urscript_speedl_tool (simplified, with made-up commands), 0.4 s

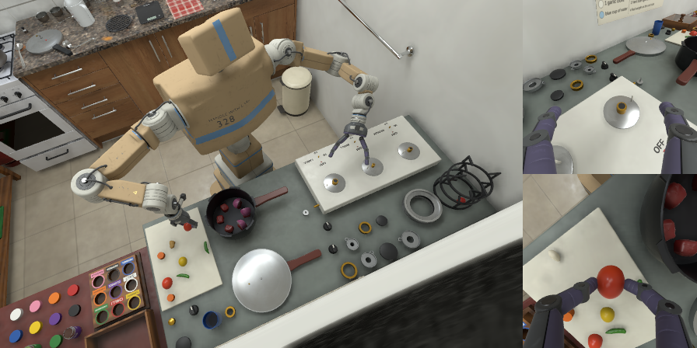R -402 1062 332, 0 100 -1, 97 0 -24, 31, tips 0 -23 145, 0 25 146. L 284 986 578, -25 53 -81, -96 0 30, 126, tips 0 75 146, 0 -74 147. Base. Camera 1970, -7 88 46, 100 8 0

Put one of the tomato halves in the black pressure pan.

right: speedl(in_tool([0.057, 0.195, -0.054, 0.00, 0.00, 0.07]), a=5)
right: rq_move(223)
right: set_thumb([0.000, 0.000, 0.000])
right: set_index([0.000, 0.000, 0.000])
left: speedl(in_tool([-0.001, -0.001, -0.001, 0.00, 0.00, 0.00]), a=5)
left: rq_move(0)
left: set_thumb([0.000, 0.000, 0.000])
left: set_index([0.000, 0.000, 0.000])
set_base([0.000, 0.000, 0.000])
